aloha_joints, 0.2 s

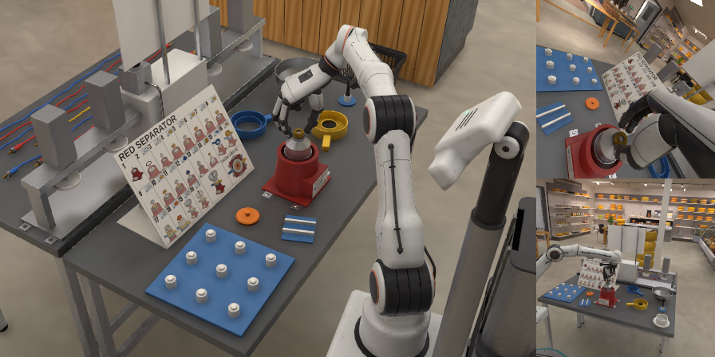R joints 62 37 64 8 100 -132, 473 -495 974, 4 -1 -100, 85 53 2, 34, tips 21 39 177, 34 94 178, 9 94 178, -14 57 94, -30 56 84. Torso joints 424. Base. Camera -19 950 2086, 29 -71 -65, -93 -38 0
[1.091, 0.644, 1.121, 0.141, 1.739, -2.309, 0.25, 0.021, 0.039, 0.177, 0.034, 0.094, 0.178, 0.009, 0.094, 0.178, -0.014, 0.057, 0.094, -0.030, 0.056, 0.084, 0.424, 0.000, 0.000, 0.000]

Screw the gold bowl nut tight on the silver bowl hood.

[1.074, 0.801, 0.868, -0.063, 2.079, -2.596, 0.25, 0.022, 0.038, 0.177, 0.034, 0.094, 0.178, 0.009, 0.094, 0.178, -0.014, 0.057, 0.094, -0.030, 0.056, 0.083, 0.424, 0.000, 0.000, 0.000]
